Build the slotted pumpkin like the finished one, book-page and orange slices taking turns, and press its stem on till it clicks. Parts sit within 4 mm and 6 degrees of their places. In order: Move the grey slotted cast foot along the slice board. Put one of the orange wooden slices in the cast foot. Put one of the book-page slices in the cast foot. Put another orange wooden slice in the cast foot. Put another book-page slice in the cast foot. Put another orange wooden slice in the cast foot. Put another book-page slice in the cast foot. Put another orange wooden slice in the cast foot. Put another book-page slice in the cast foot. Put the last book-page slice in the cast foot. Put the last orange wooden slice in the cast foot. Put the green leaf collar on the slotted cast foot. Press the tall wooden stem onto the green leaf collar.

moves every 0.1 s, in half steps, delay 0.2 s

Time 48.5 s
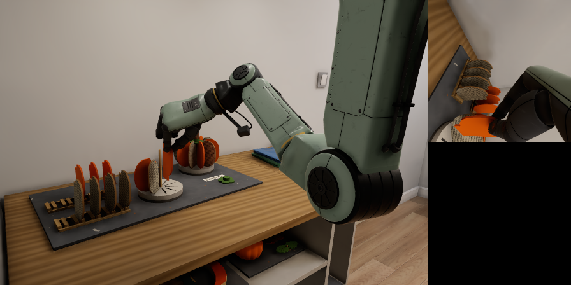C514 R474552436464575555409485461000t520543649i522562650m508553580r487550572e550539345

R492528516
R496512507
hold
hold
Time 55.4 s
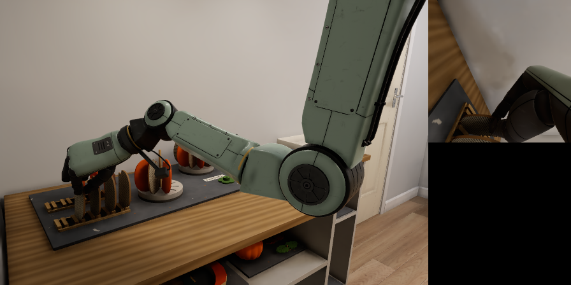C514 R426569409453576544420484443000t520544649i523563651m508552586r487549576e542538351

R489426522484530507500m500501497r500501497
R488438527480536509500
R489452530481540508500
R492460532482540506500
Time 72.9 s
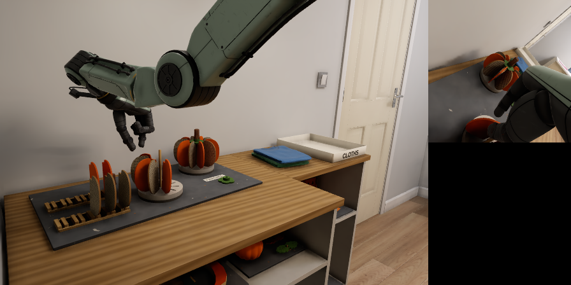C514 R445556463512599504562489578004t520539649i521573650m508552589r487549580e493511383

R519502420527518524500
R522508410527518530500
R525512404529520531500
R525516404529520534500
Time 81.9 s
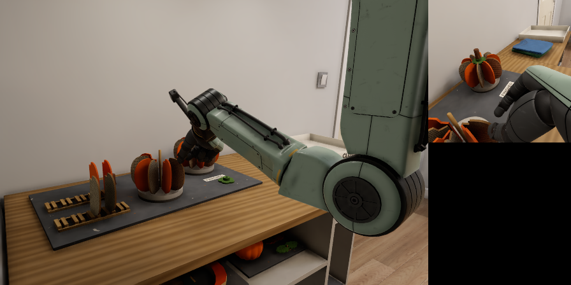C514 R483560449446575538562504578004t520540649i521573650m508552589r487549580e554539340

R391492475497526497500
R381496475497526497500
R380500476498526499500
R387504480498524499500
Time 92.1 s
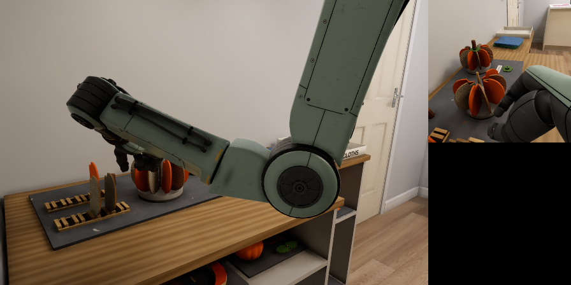C514 R452559418462578550581502558005t520539649i521573650m508553589r487549580e533537348

R473524498499508502500
R484522507
R494512508498500499500
hold
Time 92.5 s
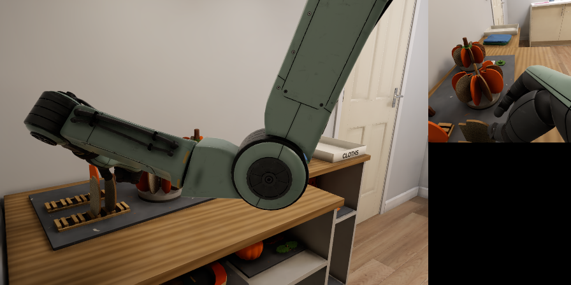C514 R444564415466576555587503549005t520539649i521573650m508553589r487549580e522535349

R500500500
hold
R499502502
R496506505
R492510509
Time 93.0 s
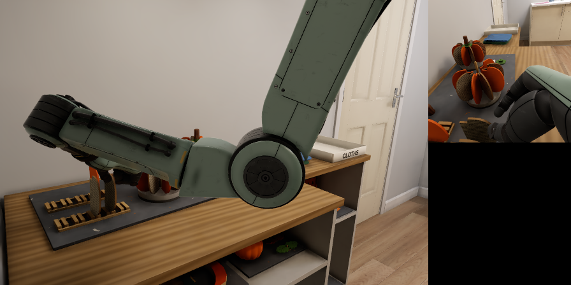C514 R444565416467577555587503549005t520539649i521573650m508553589r487549580e521534350

R493514512
R491518514500502500500t500503500i500497500
R491518511t500506500i501495500
R492516509i501494500
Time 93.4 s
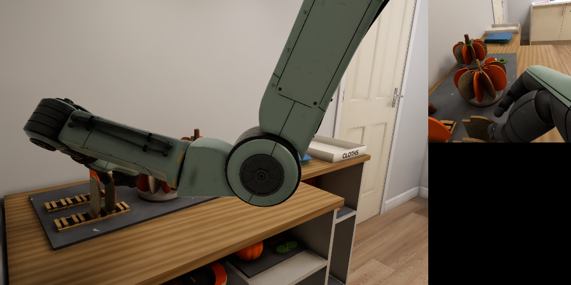C514 R443567418467577555587503549005t520539649i521573650m508553589r487549580e520534350

R494510508t500506500i501494500
R495506506t499505500i500494500
Rt499505500
Rt500503498i500496498
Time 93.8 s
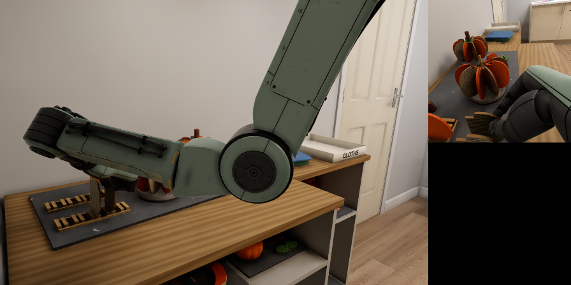C514 R441570420467577555588503548000t520545649i522567651m508553589r487549580e517533351

Rt501505497i501494497m500500497r500500497
Rm500499496r500500496
R500494500t501508498i501492498
R500472500m500500496r500500497
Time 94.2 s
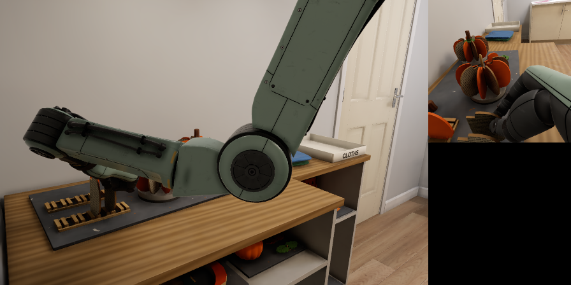C514 R440571420467577555588503548000t519546649i522565650m508553589r487549579e517533351

R503448503498498499500t501507499m500500496r500500497
R514428514495490496500
R524420527492480494500m500500497r500501497
R535426539492472491500
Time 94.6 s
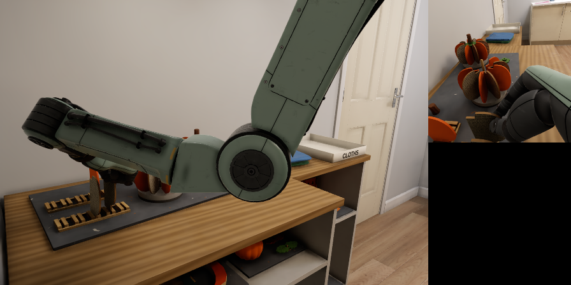C514 R441565421467577554587503549000t519547649i522565651m508552583r487549574e517533351

R543434546490468490500
R546444548489466491500
R548448549491464492500
R549452551492462491500
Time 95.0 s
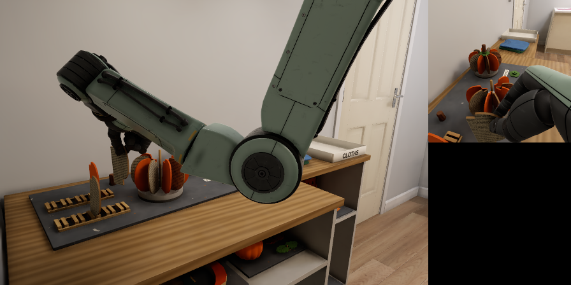C514 R449547429462584539574502567000t519547649i522565651m508552580r487550572e525535355

R549454553491462492500
R550460556491460495500
R548464558494460498500
R547468559496460499500
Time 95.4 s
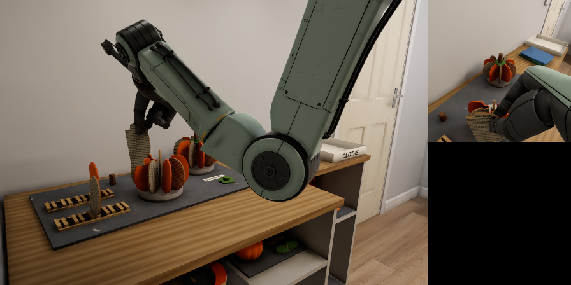C514 R459537440458588520551505586000t519547649i522565651m508552580r487550572e530535360

R546474561497460500500
R543482564499458502500
R541490567499458504500
R538498573502458507500
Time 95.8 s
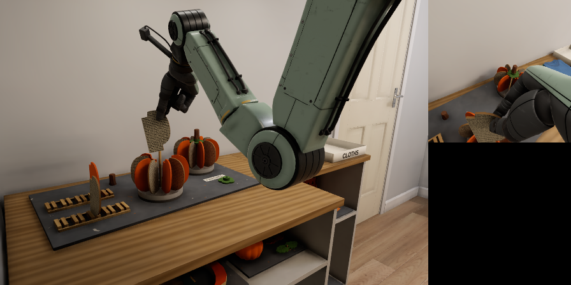C514 R468531451455589505526508596000t519547649i522565651m508552580r487550572e532534366

R536508576502456510500
R533522571501456511500
R528536567501456514500
R520550555502458517500
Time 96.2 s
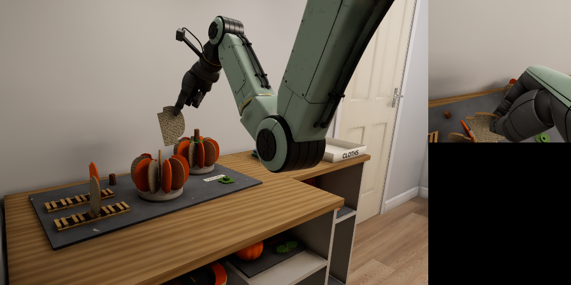C514 R477530466452587489492508599000t519547649i522565651m508552580r487550572e537532378

R513560541500462516500
R506572528500468516500
R499580514497472516500
R492582501497476513500
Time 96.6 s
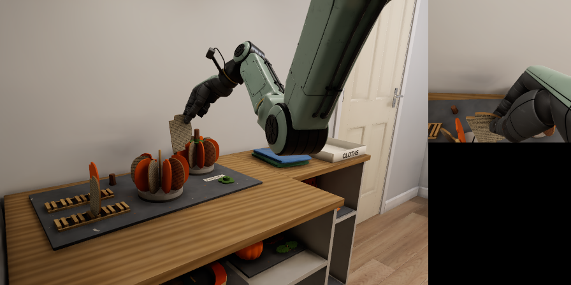C514 R482542479448580471457505590000t519547649i522565651m508552580r487550572e543527391

R485572493498484509500
R483558486499492504500
R483540483
R487522487
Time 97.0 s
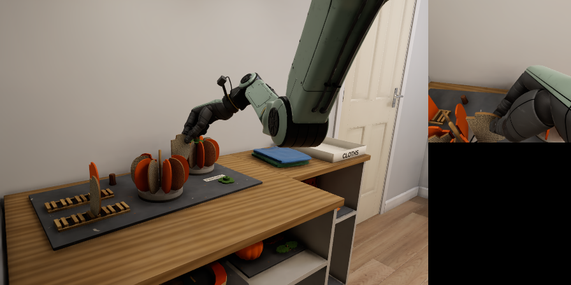C514 R480558478447575461443502582000t519547649i522565651m508552580r487550572e543526393

hold
R500502500
Rt502507498
hold
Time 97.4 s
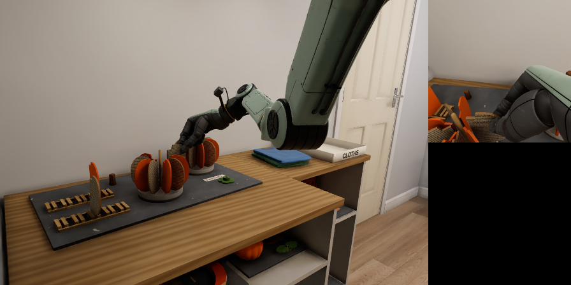C514 R478562476447575461442502582000t519547649i522565651m508552580r487550572e543526392

R497502497
R494504492498502499500
R490508490498504499500
R491508492
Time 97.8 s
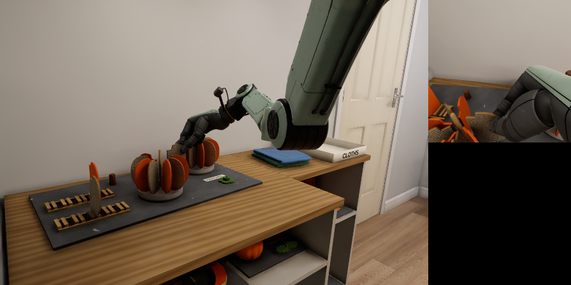C514 R478562476447575461443502582000t519547649i522565651m508552580r487550572e543527391

R494508495
R497510497
R498512499
R500514500
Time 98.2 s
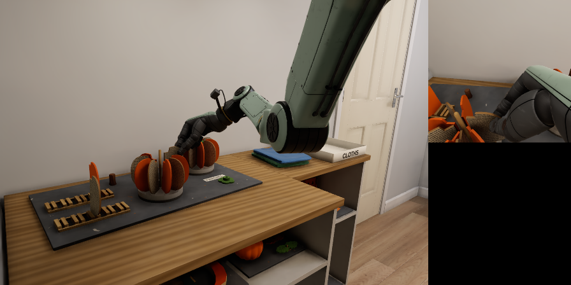C514 R476564475446575461444503583000t519547649i522565651m508552580r487550572e542528389

R500516500498500499500
R500518500
R500512500
R501506498
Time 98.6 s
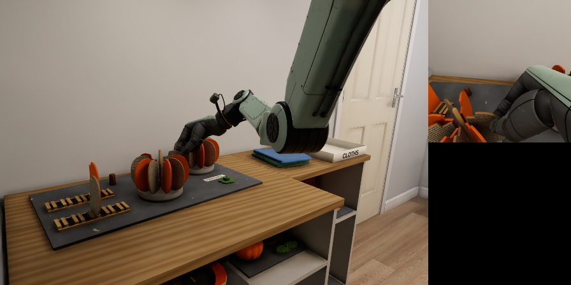C514 R476567475447575461444503583000t519547649i522565651m508552580r487550572e542527390

hold
R500500500
hold
Rt501504499i500496499
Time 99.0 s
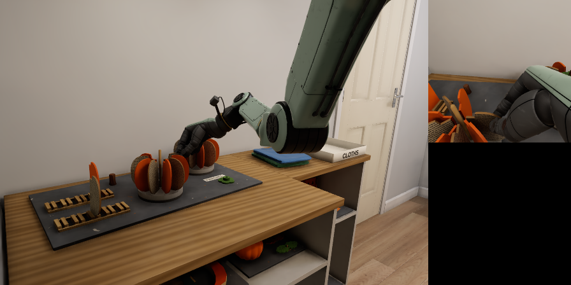C514 R476569475447575461444503583000t519547649i522565651m508552580r487550572e542528389

Rt499500500i500499500
Rt500499500i500501500
Rt500499500
Rt500499500i500501500
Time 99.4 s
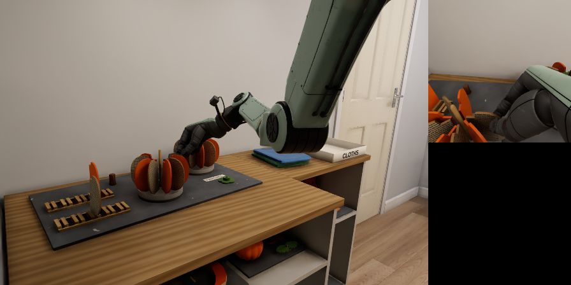C514 R476569475447575461444503583000t519546649i522566651m508552580r487550572e542528389

Ri499504500
Rt501497499i499509499m500500501
Rt501494499i498518500m500500504r500499504
Ri499512498m500500507r500499506
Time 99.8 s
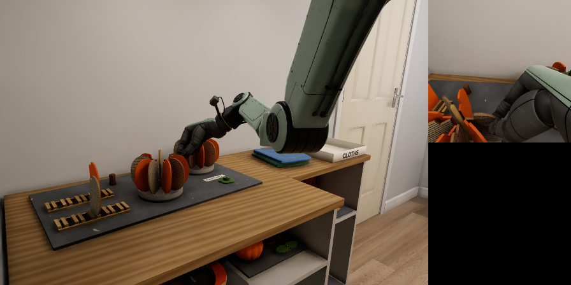C514 R476569475447575461444503583000t519543649i522566651m508552580r487550572e542528389

Rt500498500i500504500m500500503r500499506
Ri500496500m499500503r500500504
Rm499500503
Rm500500503r500500502
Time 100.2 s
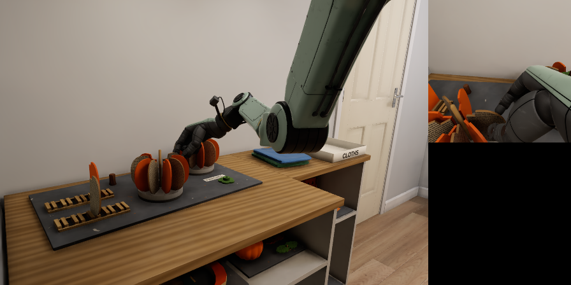C514 R476569475447575461444503583006t520539649i521576650m508552586r487548578e542528389

Rm500500503
R506490505
R517472517
R517460517504496501500
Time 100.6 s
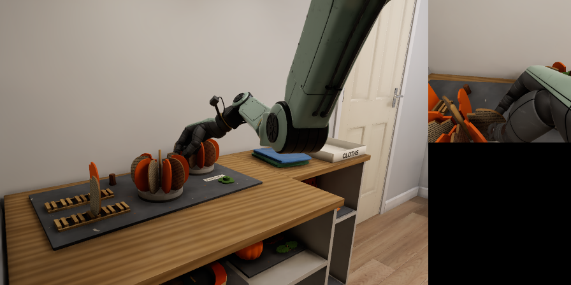C514 R477568475447575461444503583005t520539649i521573650m508552589r487548580e542527390

R506456502510490500500
R488458477516480500500
R465460451524468499500
R451466434528460497500
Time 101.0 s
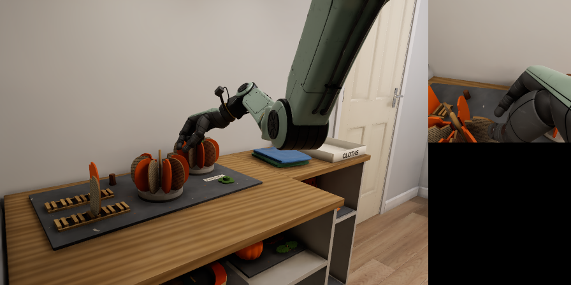C514 R478559475450578462438497578005t520539649i521573650m508552590r487548580e543527391

R444472426528458497500
R441478423527454499500
R441482423525452498500
R440486422524452496500
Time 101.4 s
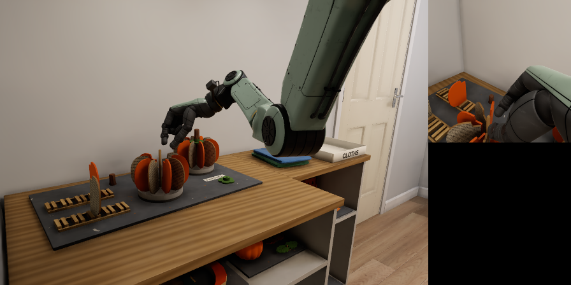C514 R467553460463587467416484552005t520539649i521573650m508552590r487548580e538529386

R438490421521452497500
R439492419519450495500
R439494419518448494500
R440498422516448493500
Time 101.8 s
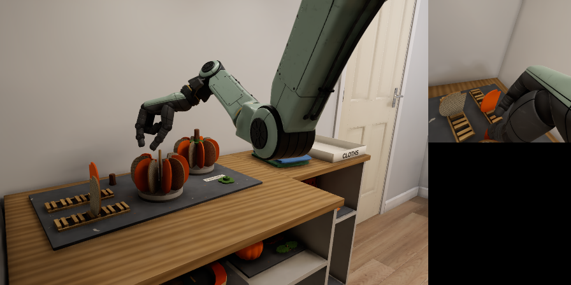C514 R454551442478593472403481515005t520539649i521573650m508552590r487548580e532529384

R438504424514450493500
R440508425511450493500
R443512430509452492500
R452524442506460492500
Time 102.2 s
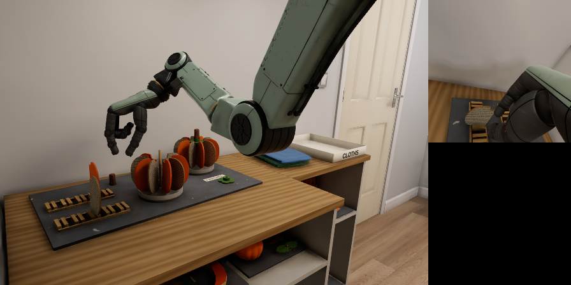C514 R443551427491597477403486479005t520539649i521573650m508552590r487548580e524527384

R462534458504470493500
R475536477501482496500
R486534491500492500500
R494524501
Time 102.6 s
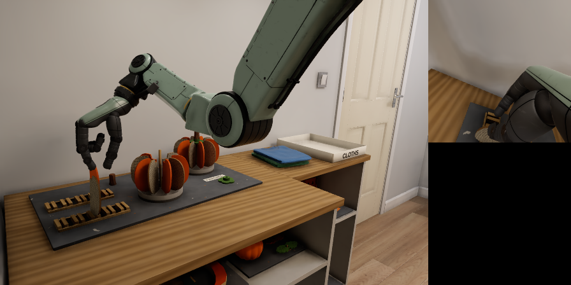C514 R434557416503598481412494453005t520539649i521573650m508552590r487548580e514523384

hold
R502500501
hold
hold
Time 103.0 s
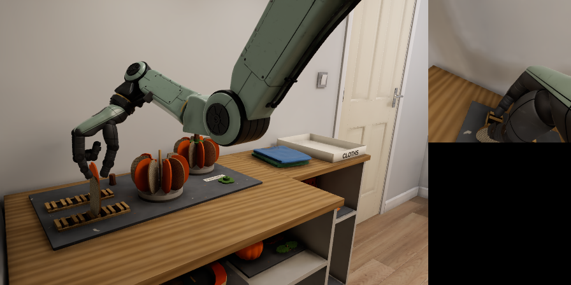C514 R433561416503598481413494451005t520539649i521573650m508552590r487548580e512522384

R499508502
R499516504501500498500
R499520504
R497522503t500502500i500498500
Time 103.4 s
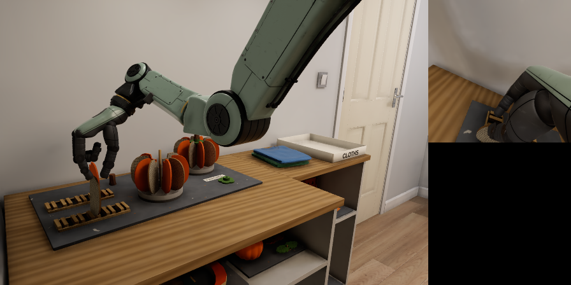C514 R433563416504598481413494451005t520539649i521573650m508552590r487548580e512522384

R497524503t500506500i501495500
R497520503i501495500
R499514502t500505500i501495500
R499510502t500505500i501495500
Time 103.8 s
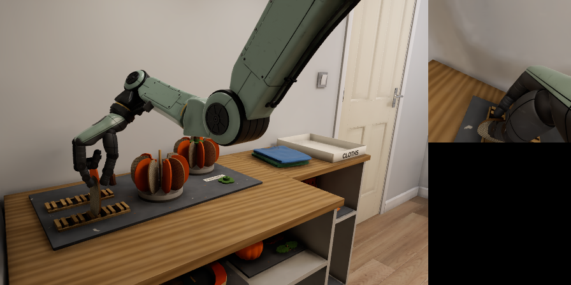C514 R432568417504598481413494451000t520542649i522570650m508552590r487548580e512522385

Rt499505500i500495500
Rt500501499i500497499
Rt500504498i500495498m500500498r500500498
Rt501505498m500499496r500500496
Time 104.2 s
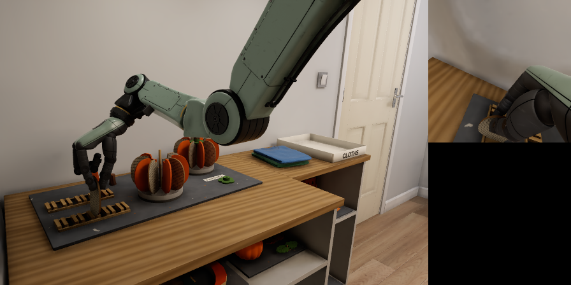C514 R432569417504598482413494451000t519546649i522566651m508552590r487548580e512522385

R500496500t501507498i501495498
R500474500m500500496r500500496
R500450503502502501500m500500496r500500497
R503434513505518497500m500500496r500500497
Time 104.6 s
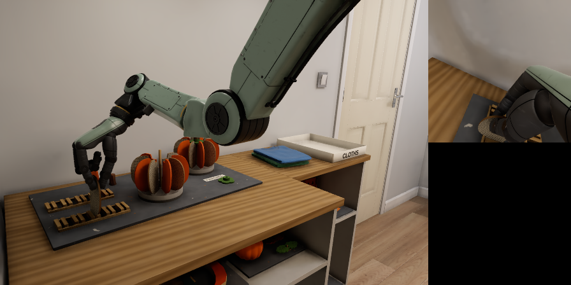C514 R432569417504598481413494451000t519547649i522566650m508551586r487549576e512522385

R507428524506536492500m500500497r500501497
R507436532508546491500
R508450535509550492500m500501498
R506462536512552492500
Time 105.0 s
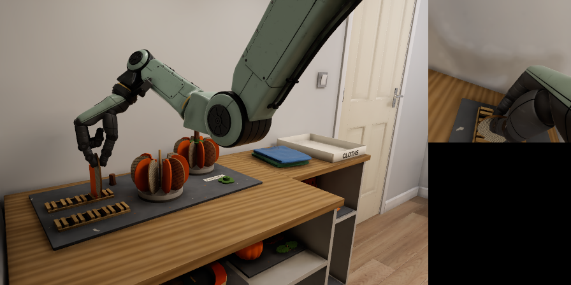C514 R433554421504599485405499468000t519547649i522566650m508552582r487549572e513523384

R508466538512554492500
R510468539511554493500
R510472539512554495500
R508474540512554495500
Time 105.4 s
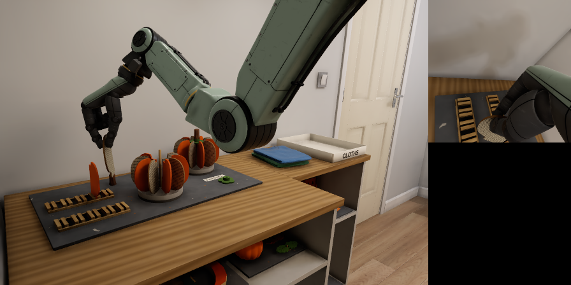C514 R435545430505599491401506509000t519547649i522566650m508553580r487550572e515525381

R508476540512554495500
R511478540514554496500
R511478540513554497500
R511480543513554497500
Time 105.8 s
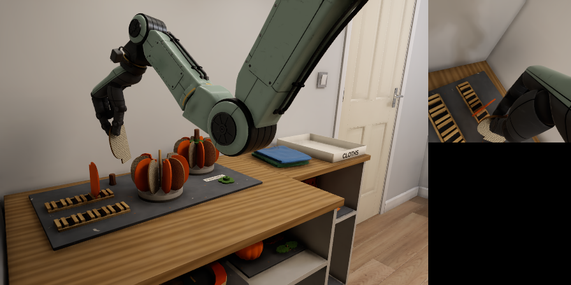C514 R437539440506600498416506554000t519547649i522566650m508553580r487550572e514525379

R511484543513554497500
R510488542511554499500
R511488540513556500500
R511490540513556500500
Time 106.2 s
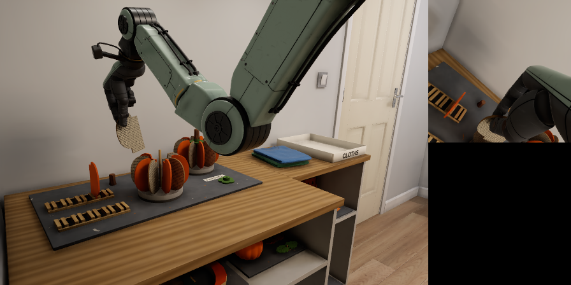C514 R440535449507600503441502581000t519547649i522566650m508553580r487550572e512525378

R511494540512554502500
R511496540510554503500
R511500540510554503500
R511502540510552503500
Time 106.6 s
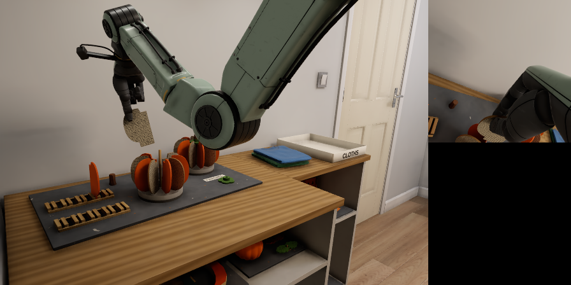C514 R442533458507599508480494598000t519547649i522566650m508553580r487550572e507522379

R512508539509552505500
R511510537508554506500
R512514536508554506500
R512518533506552508500
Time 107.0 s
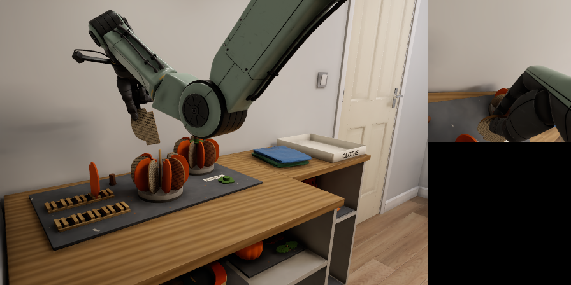C514 R445534467506599512521487597000t519547649i522566650m508553580r487550572e502518381

R512522530506552508500
R513526529505552509500
R512532526505550509500
R511538525504548511500
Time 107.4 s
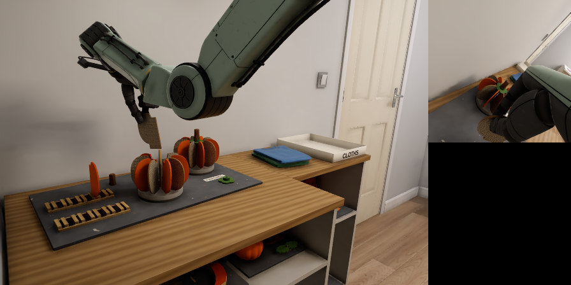C514 R448539475505599514563486576000t519547649i522566650m508553580r487550572e494509389

R511542522503548513500
R513546516503546513500
R514548511502540510500
R513546503501532508500
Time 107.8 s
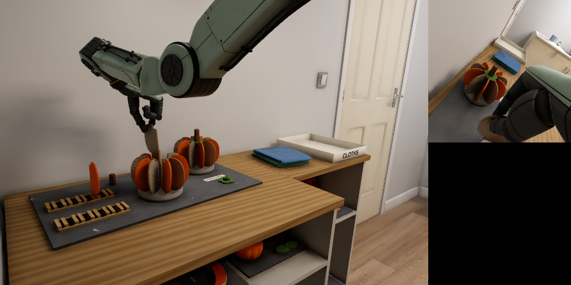C514 R450548480502599515585490552000t519547649i522566650m508553580r487550572e491502394

R512544495499524507500
R512538489499514504500
R509526486
R505512491
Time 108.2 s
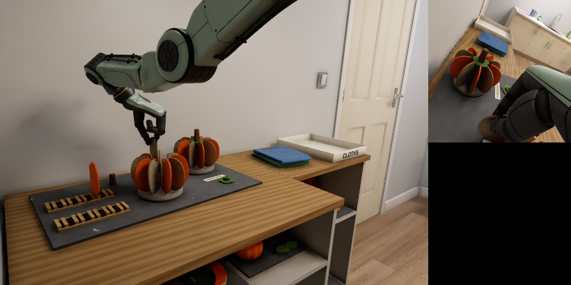C514 R453558480500599515595495531000t519547649i522566650m508553580r487550572e488495400

hold
R500500500
hold
hold
R504504495
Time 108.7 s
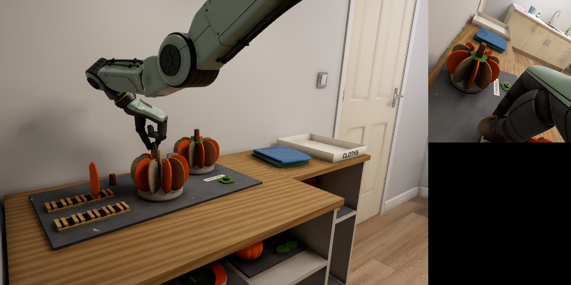C514 R454561478500599515595495530000t519547649i522566650m508553580r487550572e489497399

R506508489499502502500
R506508489
R505508491500502503500
R502510494
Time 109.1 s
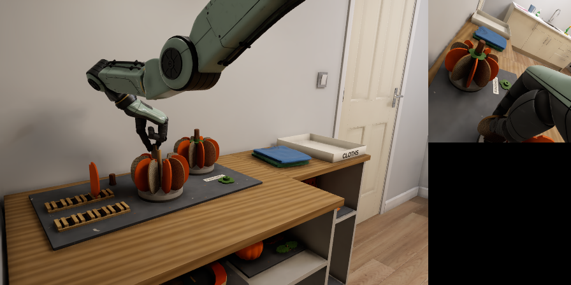C514 R455562477499599515595496530000t519547649i522566650m508553580r487550572e491499397

R500510497
R500512500
R500516500
R500516500
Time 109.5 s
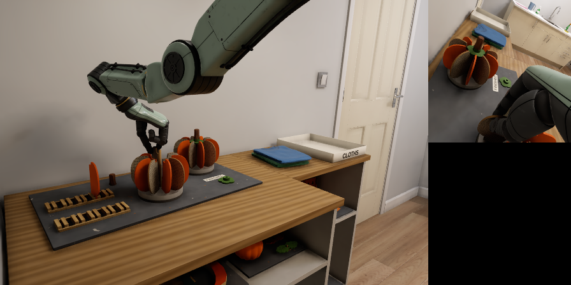C514 R455565476499599515596497529000t519547649i522566650m508553580r487550572e491501397

R500516500
hold
R501502498
hold
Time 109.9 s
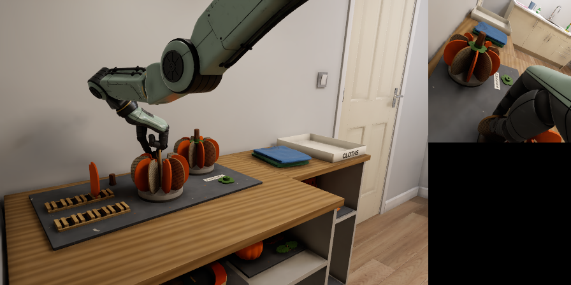C514 R455568476499599515596497529000t519547649i522566650m508553580r487550572e491500397

hold
Rt501504499i500496499
Rt500501500i500499500
Rt500499500i500501500
hold
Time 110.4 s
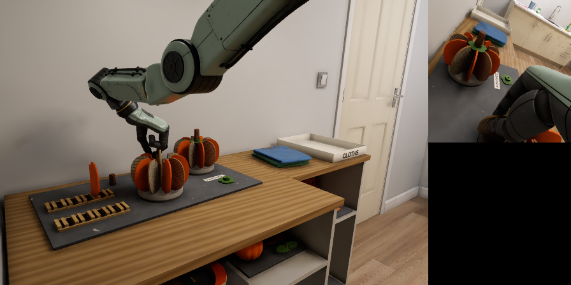C514 R455568476498599515596497529000t519547649i522566650m508553580r487550572e491500397

Rt500499500i500501500
Rt500499500i500501500
Rt500497500i499503500
Rt500495500i499505500m500500503r500499502
Rt500495500m500501504r500499505
